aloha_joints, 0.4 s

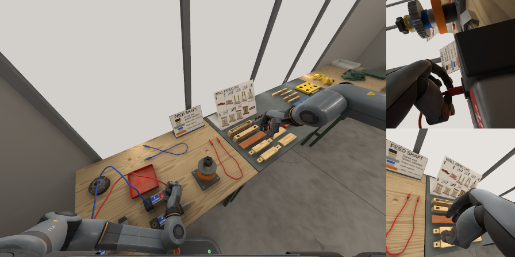R joints 14 102 -14 117 -100 52 -145, 502 -309 350, 0 0 -100, 100 0 0, 27, tips 17 25 124, 25 68 124, 6 69 125, -15 69 121. L joints 21 38 -98 96 -56 -96 59, 379 132 73, 62 68 -39, -78 59 -20, 0, tips 14 -38 106, 25 -57 109, 6 -45 63, -13 -42 57. Torso joints 792. Base. Camera 130 -2 749, 70 0 -71, 0 -100 0
[0.359, 0.659, -1.719, 1.678, -0.974, -1.676, 1.038, 0.00, 0.014, -0.038, 0.106, 0.025, -0.057, 0.109, 0.006, -0.045, 0.063, -0.013, -0.042, 0.057, 0.249, 1.776, -0.252, 2.036, -1.749, 0.915, -2.524, 0.29, 0.017, 0.025, 0.124, 0.025, 0.068, 0.124, 0.006, 0.069, 0.125, -0.015, 0.069, 0.121, 0.792, 0.000, 0.000, 0.000]

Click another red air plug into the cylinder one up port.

[0.358, 0.668, -1.722, 1.692, -0.971, -1.676, 1.022, 0.00, 0.018, -0.037, 0.105, 0.025, -0.054, 0.106, 0.006, -0.044, 0.068, -0.013, -0.041, 0.061, 0.250, 1.778, -0.250, 2.039, -1.748, 0.916, -2.522, 0.29, 0.017, 0.025, 0.123, 0.025, 0.069, 0.124, 0.006, 0.069, 0.125, -0.015, 0.069, 0.121, 0.791, 0.000, 0.000, 0.000]
